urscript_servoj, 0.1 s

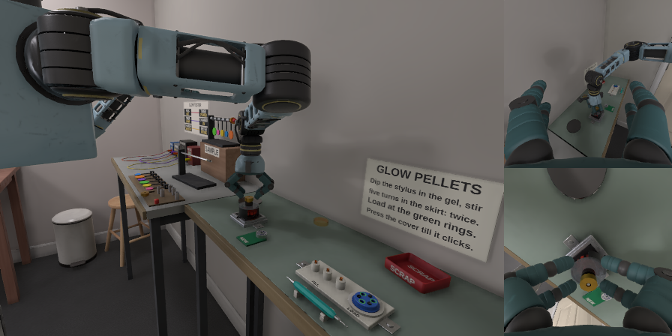R joints 88 41 -105 97 -93 74 -69, 482 -167 57, 0 0 -100, 57 -82 0, 30, tips 19 -24 109, 19 23 109, -19 23 109, -19 -23 109. L joints 26 37 -2 124 -76 67 -122, 442 93 380, 25 -96 -13, -97 -25 -4, 112, tips 19 66 131, 19 -66 131, -19 -66 131, -19 66 131. Torso joints 738. Base. Camera -57 -646 316, 73 64 -22, 66 -75 2
servoj([1.5370, 0.7159, -1.8250, 1.6872, -1.6291, 1.2993, -1.1963]) # right
rq_move(186) # right
set_thumb([0.019, -0.024, 0.109]) # right
set_index([0.019, 0.023, 0.109]) # right
set_middle([-0.019, 0.023, 0.109]) # right
set_ring([-0.019, -0.023, 0.109]) # right
servoj([0.4552, 0.6428, -0.0373, 2.1621, -1.3330, 1.1695, -2.1219]) # left
rq_move(0) # left
set_thumb([0.019, 0.066, 0.131]) # left
set_index([0.019, -0.066, 0.131]) # left
set_middle([-0.019, -0.066, 0.131]) # left
set_ring([-0.019, 0.066, 0.131]) # left
set_torso([0.738])
set_base([0.000, 0.000, 0.0000])

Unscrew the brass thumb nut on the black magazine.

servoj([1.5266, 0.7344, -1.8198, 1.6751, -1.6409, 1.2993, -0.6388]) # right
servoj([0.4462, 0.6417, -0.0361, 2.1632, -1.3336, 1.1683, -2.1297]) # left
set_torso([0.742])
